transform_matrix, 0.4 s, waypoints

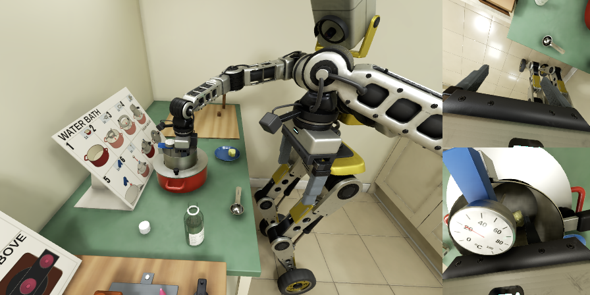R 538 32 70, 0 0 -100, -13 -99 1, 31. L 300 355 260, 0 0 -100, 0 -100 0, 110. Base. Camera 496 646 530, -12 -83 -55, -99 12 3
right matrix: 0.992 -0.129 -0.003 0.538 -0.129 -0.992 -0.005 0.032 -0.003 0.005 -1.000 0.070; gripper: 0.031
left matrix: 1.000 0.001 0.000 0.300 0.001 -1.000 0.000 0.355 0.000 0.000 -1.000 0.260; gripper: 0.110
base: 0.000 0.000 0.000

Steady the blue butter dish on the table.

right matrix: 0.983 -0.185 0.000 0.527 -0.185 -0.983 -0.003 0.026 0.000 0.003 -1.000 0.156
